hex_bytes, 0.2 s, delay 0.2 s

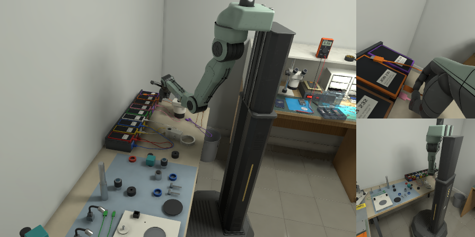R -70 921 1768, -22 97 3, 22 2 98, 0, tips 22 45 129, 25 63 131, 8 53 80, -13 51 71. Base. Camera 1745, 3 52 86, 100 -6 0

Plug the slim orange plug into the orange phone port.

8007F480D80B7FC7EBFFF7FB8117F18067DC7E9800800800800800800800800800
